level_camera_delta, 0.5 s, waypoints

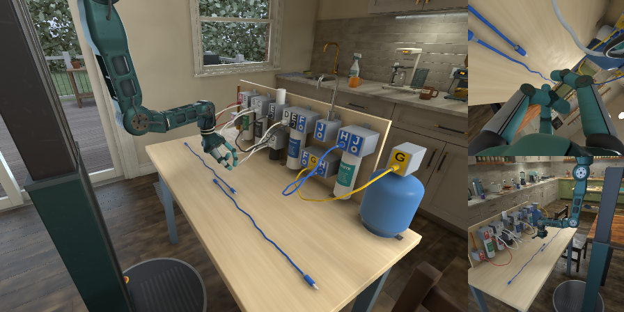R -15 461 792, 60 69 -41, 57 -73 -39, 27, tips 0 29 107, 15 9 152, -16 9 152. Base. Camera 579, 0 46 89, 100 0 0

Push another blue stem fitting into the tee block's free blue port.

R495553508503531504501t500500500i500500500m500500500 B500500500
